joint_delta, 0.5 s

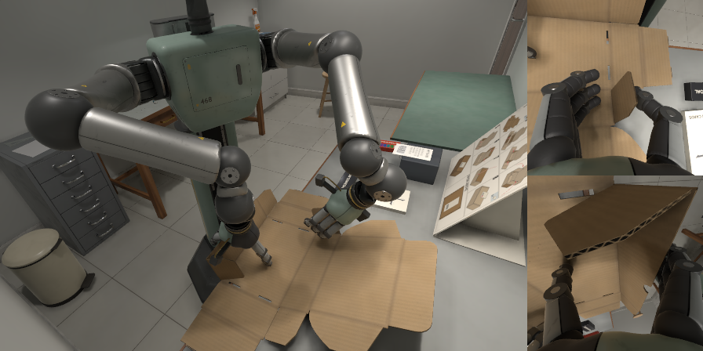R joints 101 29 -118 96 -69 28 -54, 465 -146 817, -33 11 -94, -84 -50 24, 126, tips 0 -75 145, 23 74 146, 0 74 147, -23 74 147. L joints 102 -4 -143 54 -66 76 77, 523 62 850, -60 -16 -79, -40 91 12, 43, tips 0 31 145, 23 -31 147, 0 -30 146, -23 -29 147. Torso joints 658. Base. Camera 938 -312 1388, -72 38 -58, 51 85 -9

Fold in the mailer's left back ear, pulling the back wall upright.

R497491496488496508496500t500497499i500500500m500500501r500500500 L498490486487508518499497t500497500i500504500m500502500r500503500 B500500500
